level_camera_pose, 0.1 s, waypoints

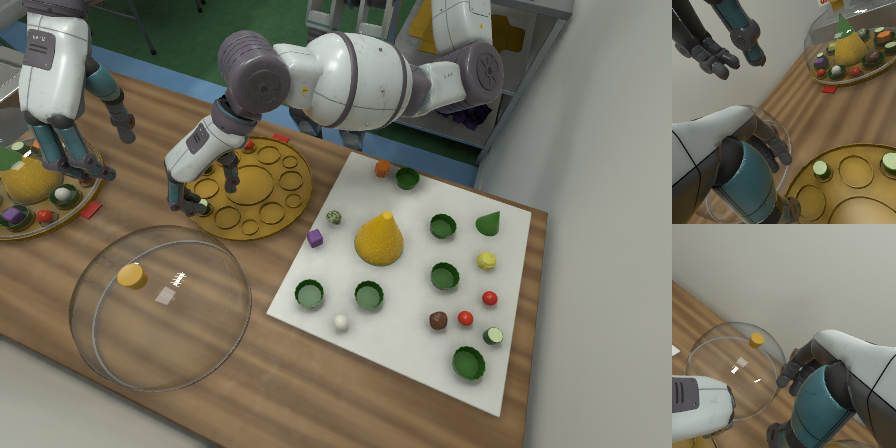R -315 388 341, 0 100 0, -27 0 -96, 48, tips 21 24 153, 34 92 155, 9 92 154. L -212 526 363, 0 100 0, 83 1 56, 44, tips 22 -26 153, 34 -90 154, 9 -90 154. Base. Camera 624, 2 87 50, 100 -3 0
R421597335500600500473500404048t500500500i500500500m500500500 L447631341500600500583501556044t500500500i500500500m500500500 B500500500

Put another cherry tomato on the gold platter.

R421597335500600500472500404048i500500499 L465628333500600500580500560045t500501500m500499500
